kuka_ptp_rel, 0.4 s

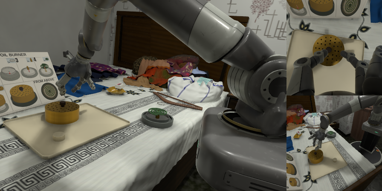R joints -17 57 -55 90 66 47 20, 765 -233 144, 47 -14 -87, -21 -98 4, 39, tips 0 -32 175, 30 123 158, 0 30 178, -30 124 158. Torso joints 504. Base. Camera 181 500 413, 28 -92 -28, -94 -32 12

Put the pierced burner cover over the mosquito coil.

PTP_REL {A1 0.42, A2 1.88, A3 1.84, A4 -2.24, A5 1.24, A6 -0.86, A7 -0.45}
GRIP(39.0)
